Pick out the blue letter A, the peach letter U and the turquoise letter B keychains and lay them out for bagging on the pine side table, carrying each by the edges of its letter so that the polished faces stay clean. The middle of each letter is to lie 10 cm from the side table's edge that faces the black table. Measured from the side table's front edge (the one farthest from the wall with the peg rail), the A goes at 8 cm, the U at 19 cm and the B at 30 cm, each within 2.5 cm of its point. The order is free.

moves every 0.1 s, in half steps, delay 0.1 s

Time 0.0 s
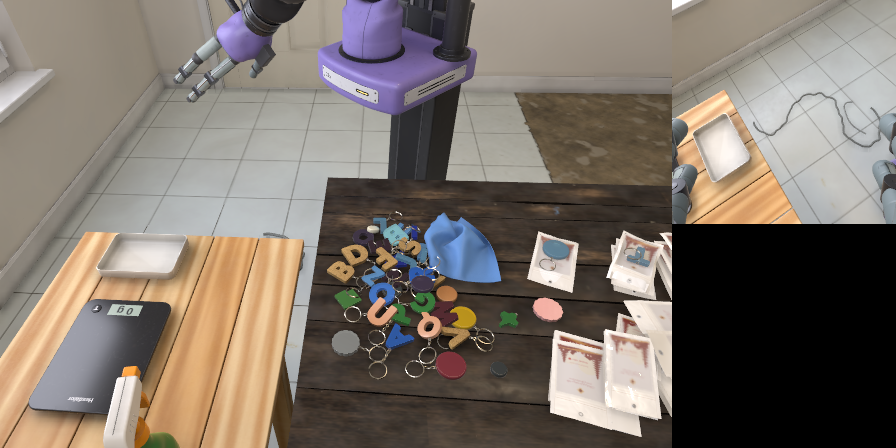C541 R448590452440572535559510580126t518426647i518574647m482574647r482426647e496496498

hold
R500504500
R500516500e500516500
R500530500e501532502
R500542500e500542500
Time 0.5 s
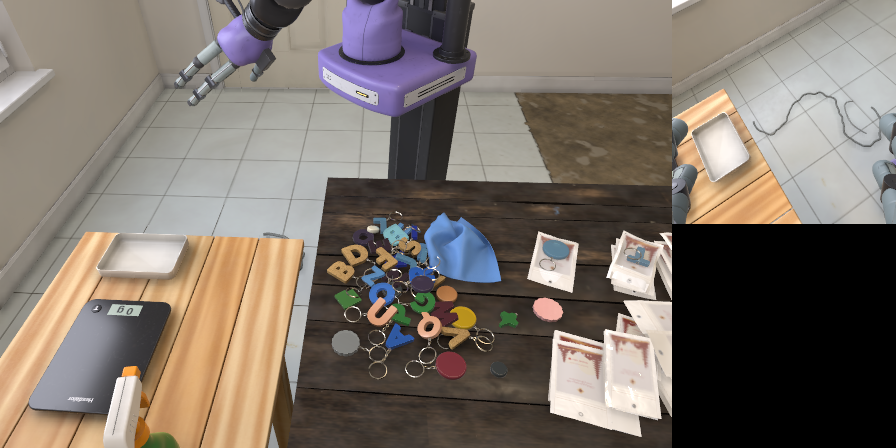C541 R448593452440573535559510580126t518426647i518574647m482574647r482426647e496498497

R500550500e498544496
R500550500e498544496
R500542500e500542500
R501538502e501540502
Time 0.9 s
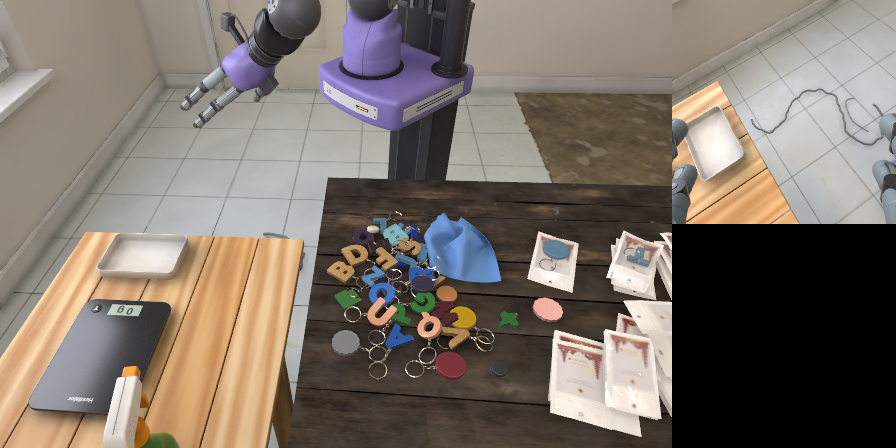C541 R448603452440572535559510580126t518426647i518574647m482574647r482426647e495508497

R501540502e500540500
R500540500e500540500
R500538500e500540500
R500536500e501538502
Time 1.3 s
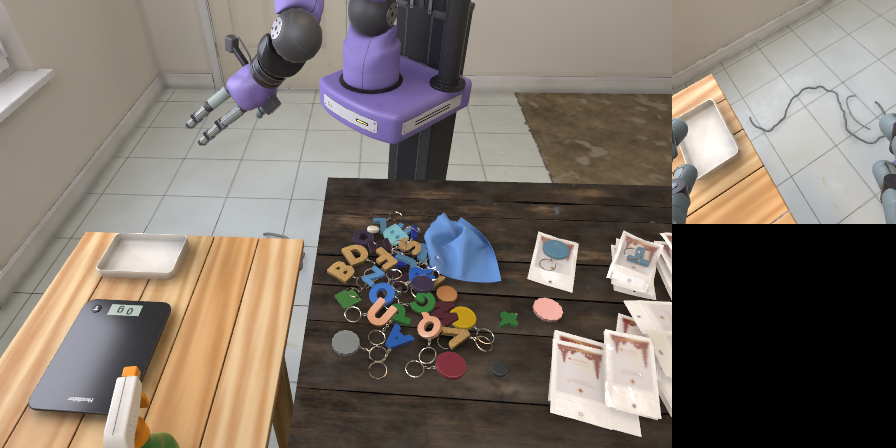C541 R448612452440572535559510580126t518426647i518574647m482574647r482426647e495517497

R500528500e503536505
R500516500e503524505
hold
hold
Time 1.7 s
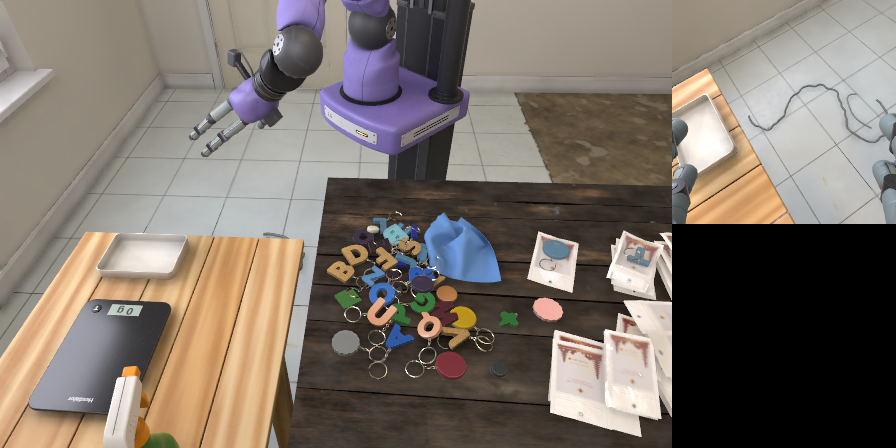C541 R448617452440572535559510580126t518426647i518574647m482574647r482426647e496524498

hold
hold
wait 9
R502498499498500501500
R504500496492506502500t500506500i500494500m500494500r500506500
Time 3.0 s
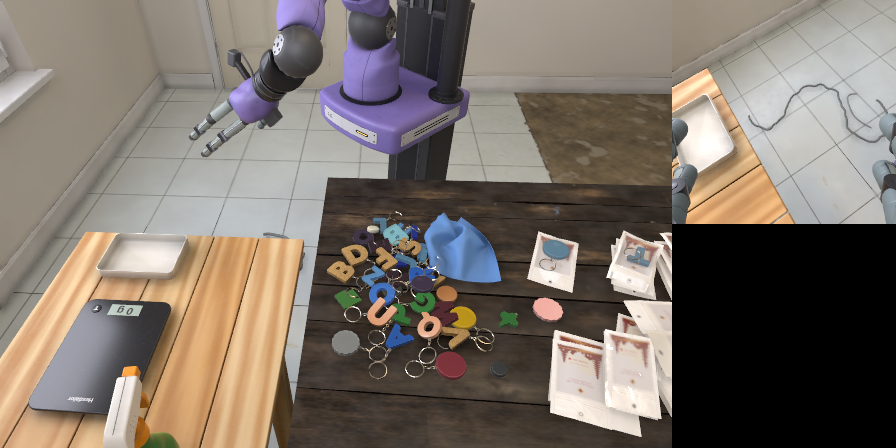C541 R448617452440572535559510580126t518426647i518574647m482574647r482426647e496524498

R510502488481512503500t500512500i500489500m500489500r500511500
R513502480470518502500t500511500i500489500m500489500r500511500
R517502476461526502500t500509499i500489499m500489499r500511499
R521504470452534502500t500506500i500489500m500489500r500511500
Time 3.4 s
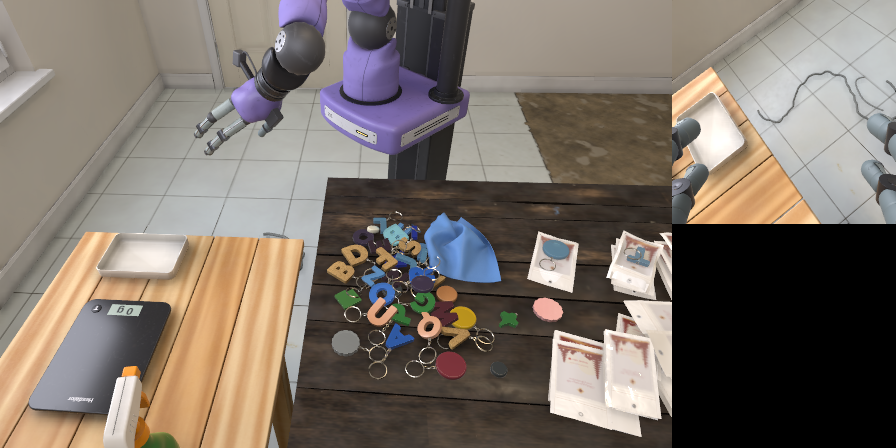C541 R451618448442577528567525570108t518438647i518562647m482562647r482438647e497522499

R524506463445540501500t500505500i500489500m500489500r500511500
R528504457441544498500t500506500i500488500m500488500r500512500
R531504451441546494500t500507500i500489498m500489498r500511498
R532506448444548490500t500508500i500489493m500489493r500511493
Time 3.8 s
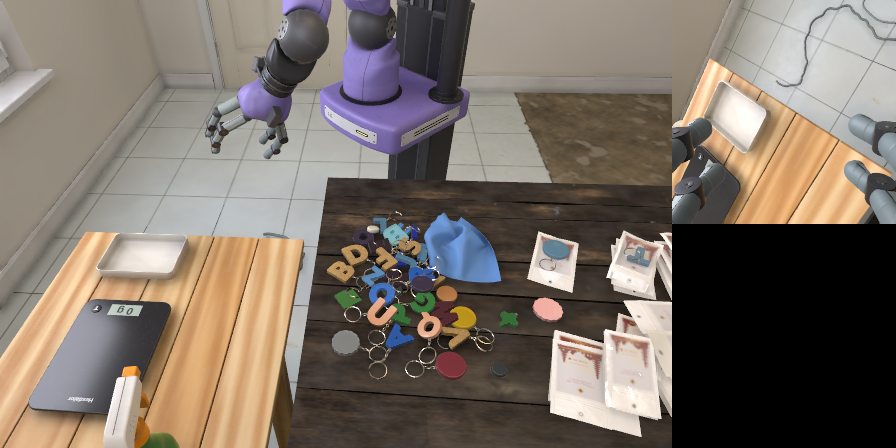C541 R456619441448584513582545536090t518444647i518551647m482551647r482449647e499521501

R534506447445550488500t500508500i500488487m500488487r500512487
R537506448445550485500t500508498i500489486m500489486r500511486
R536504451448550481500t500509494i500496493m500496493r500504493
R536504451451552478500t500509491i500498496m500498496r500502496
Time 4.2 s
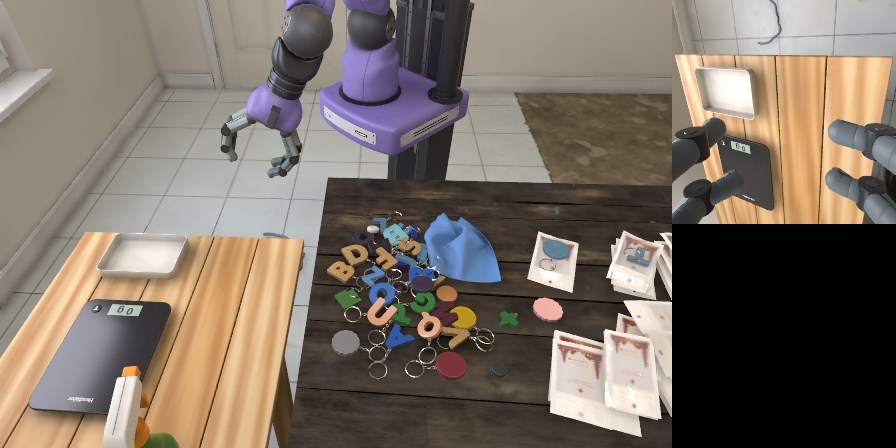C541 R464621427458590492589540477061t518456646i518533633m482533633r482467633e502520502

R538506445452552475500t500510487i500499498m500499498r500501498
R537506444453550472500t500504493
R538506445455550469500t500502495
R536506446458552465500t500502497
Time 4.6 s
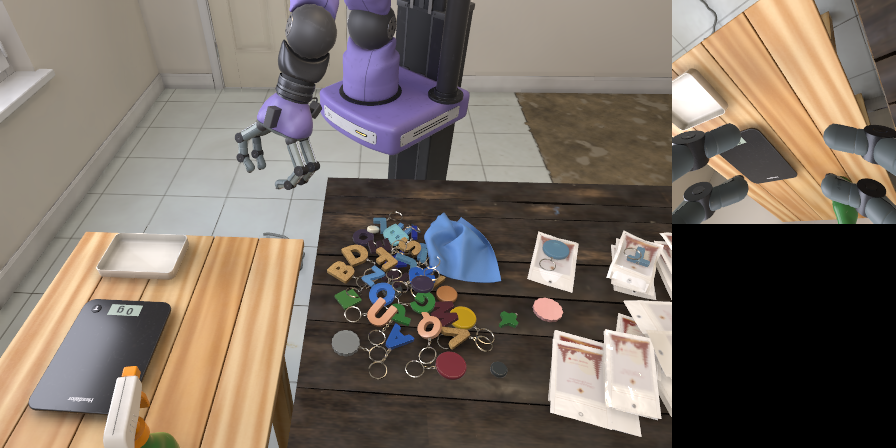C541 R472622414469591473576507435050t518466634i518532631m482532631r482468631e503520500

R531506446461552462500t500503501i500496499m500496499r500504499
R529508450462552461500t500500501i500501500m500501500r500499500
R529508450465550457500t500501500i500499500m500499500r500501500
R533508445466548454500t500500497i500502500m500502500r500498500
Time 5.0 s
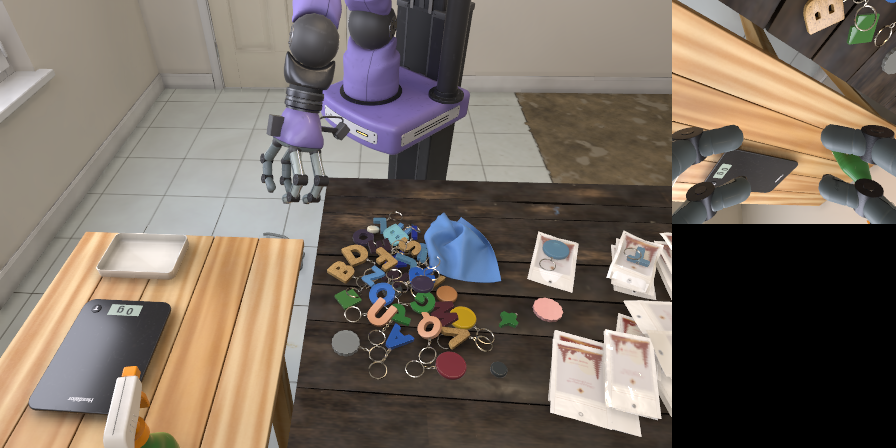C541 R480624402481588456541467415047t518467634i518531630m482531630r482469630e503522497

R531508446469548451500i500501500m500501500r500499500
R536510446472546449500
R534510447474544448500
R534512447478544446500
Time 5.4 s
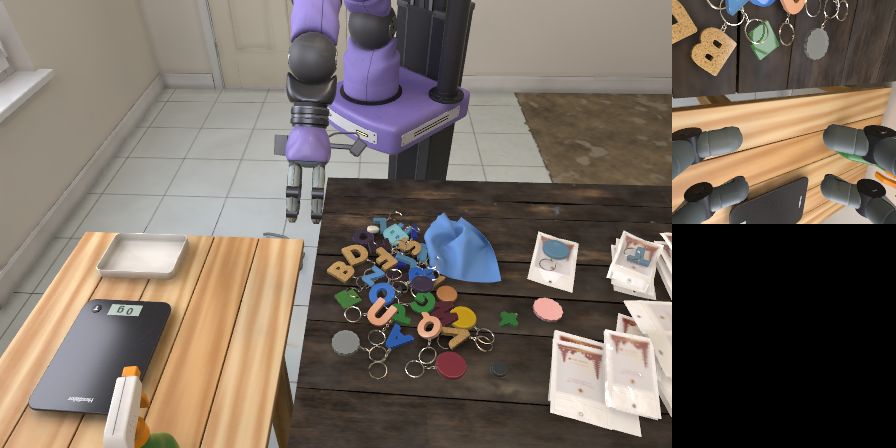C541 R487626391493582443498443418048t518468631i518532630m482532630r482468630e500525493

R534512447481544445500
R535514445486544445500
R535514445488542445500
R538514445490542445500
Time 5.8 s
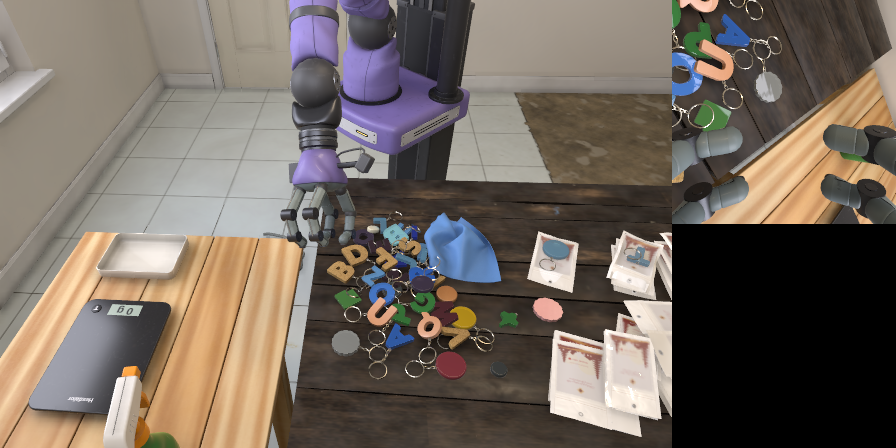C541 R494628378503574432447444436048t518468631i518532630m482532630r482468630e494531487

R536516446493542445500
R536520446495540446500
R536520446498538447500
R535518449501534453500
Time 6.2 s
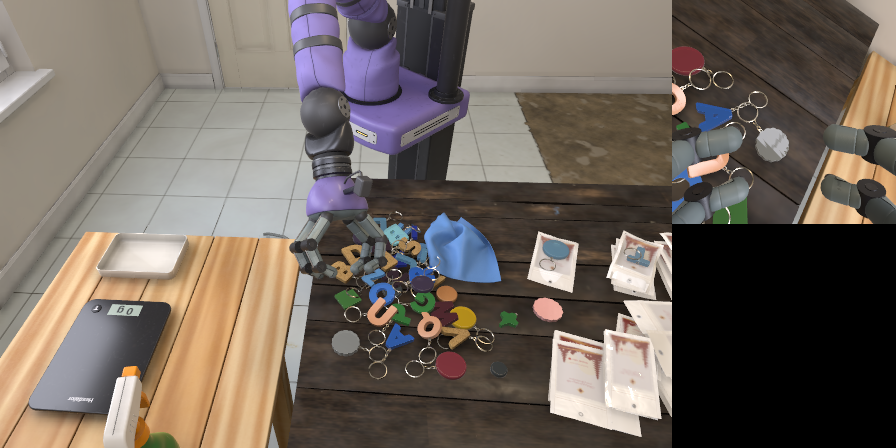C541 R503633364510566426409476466048t518468631i518532630m482532630r482468630e490543476

R531516451500530460500
R529516454501526466500
R527516460502522472500
R527514464503518479500
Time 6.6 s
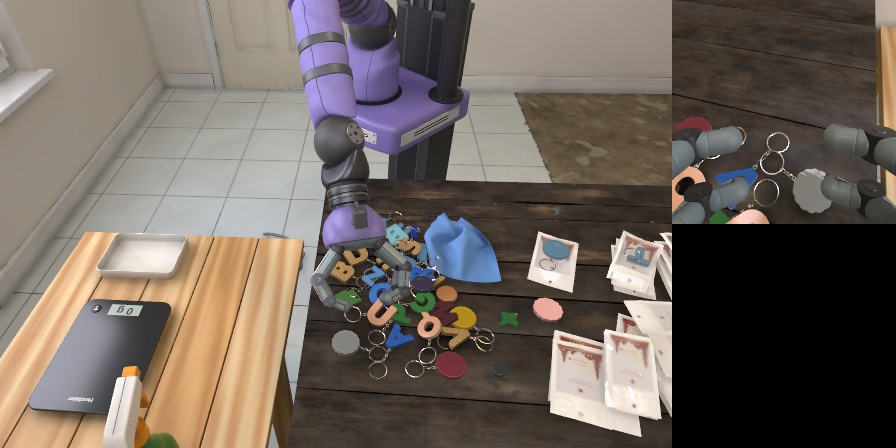C541 R510636353513564424401505487048t518468631i518532630m482532630r482468630e494550469

R520512468503514483500
R517512471501508488500
R517510476501506493500
R513508480
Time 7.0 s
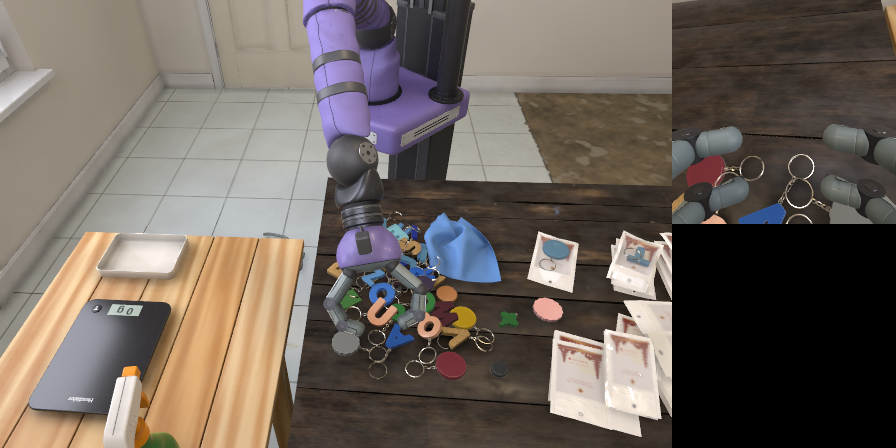C541 R514639347514563424401517496048t518468631i518532630m482532630r482468630e500555464

R513504485
R506504490
R505502493
R503500496
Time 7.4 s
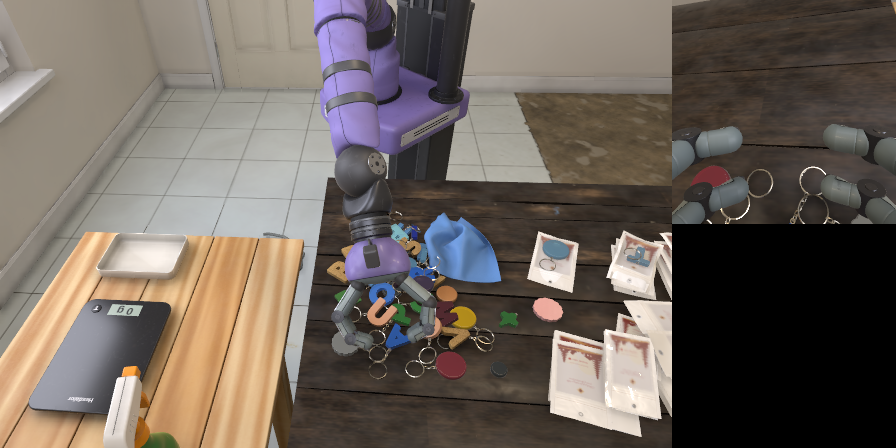C541 R517641343513563424402517497048t518468631i518532630m482532630r482468630e503557462

hold
hold
hold
R511522490
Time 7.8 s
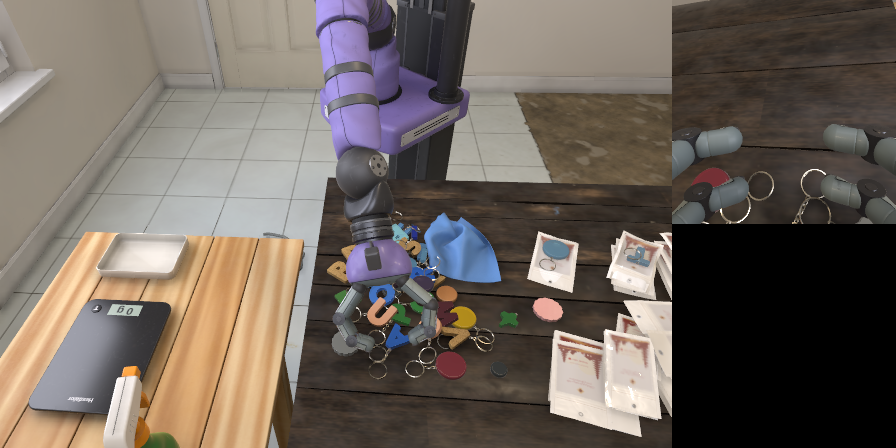C541 R517641343513563424402517497048t518468631i518532630m482532630r482468630e503557462

R519542479
R518550482
R511542490
R504532496
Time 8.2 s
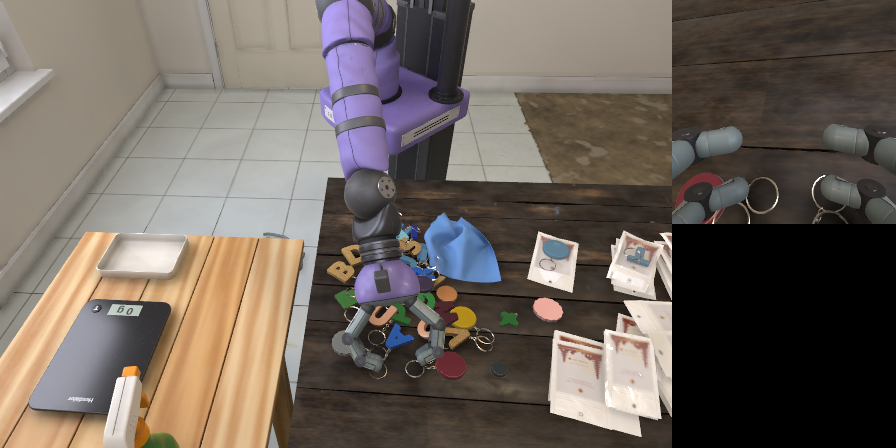C541 R520650340513563424402517497048t518468631i518532630m482532630r482468630e505566457

R504522498500498500500
R502508495500488500500
R504500487500478500500
R505500484500472500500
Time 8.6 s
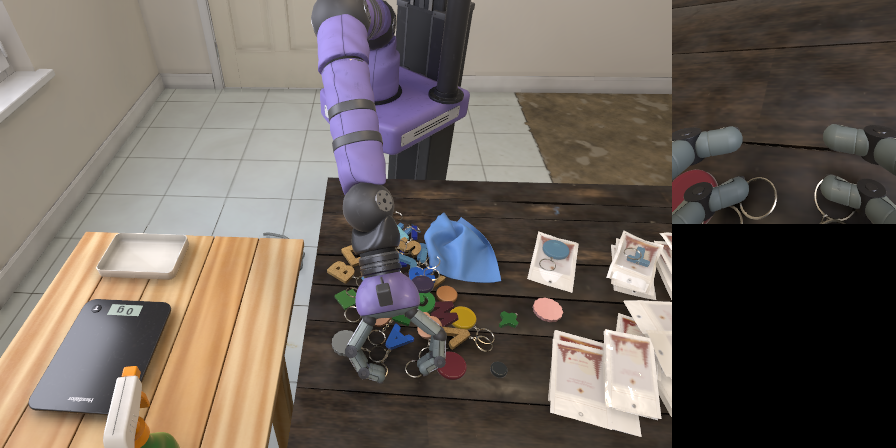C541 R521653338518564425402517491048t518468631i518532630m482532630r482468630e503569456

R508500485500470500500
R508500485499470498500
R507500483499470498500
R507500483500472500500
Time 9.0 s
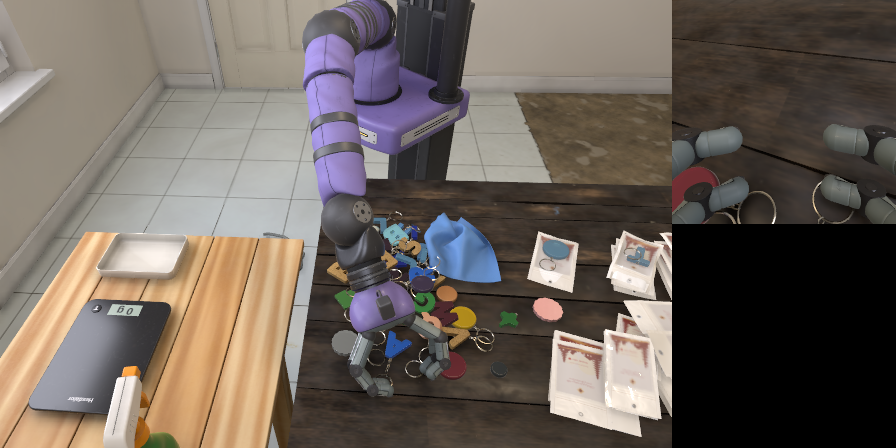C541 R523653335536563432407517467048t518468631i518532630m482531630r482468630e498580454

R509496487500474500500m500501501
R505482493500482500500
R500468500500492500500
R496462511499490503500
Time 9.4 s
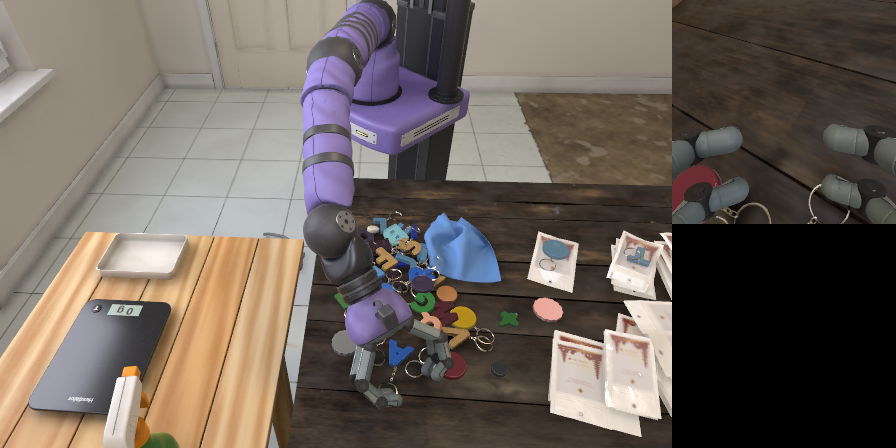C541 R524651333545564437412517455048t518468631i518532630m482532631r482468630e500587452

R493468517498484505500
R492480520499480507500
R496488522499478507500
R494492523497478508500
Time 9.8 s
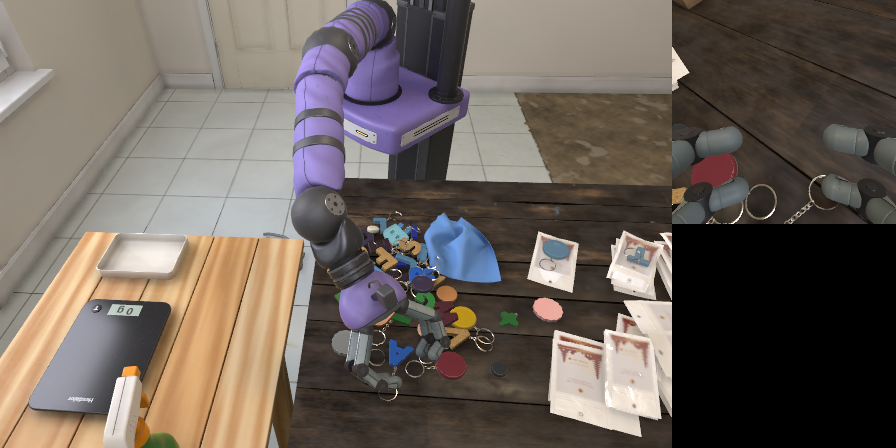C541 R523645337550566444419512442048t518468631i518532630m482532631r482468630e497584453

R492494524497478508500
R494496523499476507500
R494496523499476507500
R492496524497478508500
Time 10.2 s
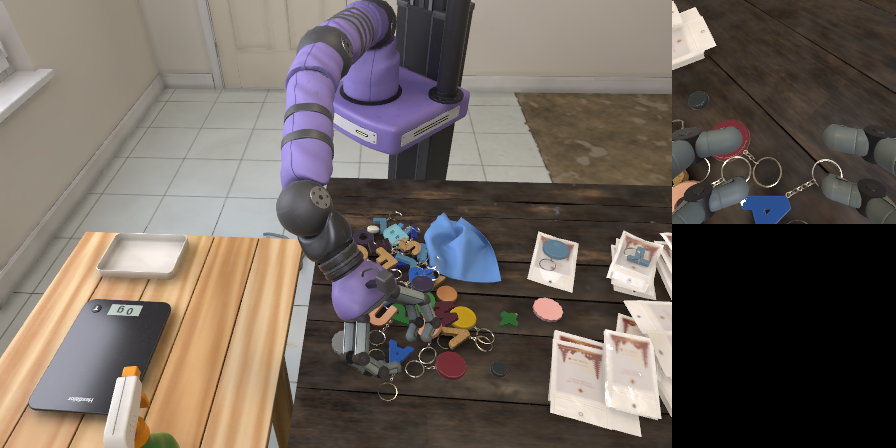C541 R522644342555568451428508430048t518468631i518532630m482532631r482468630e495583454

R491494522497480508500
R493496521497480508500
R496498518498482505500
R496496515497486504500
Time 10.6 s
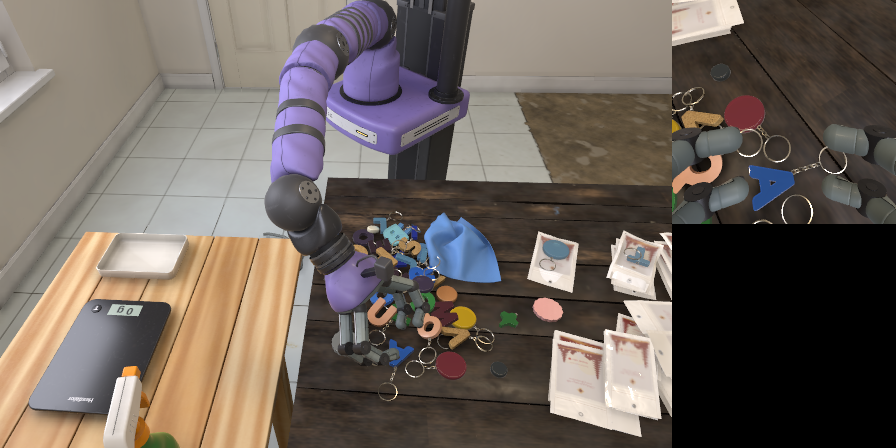C541 R520643347558570458440502420048t518468631i518532630m482532631r482468630e494583454

R496498511499490503500
hold
R501500502
hold
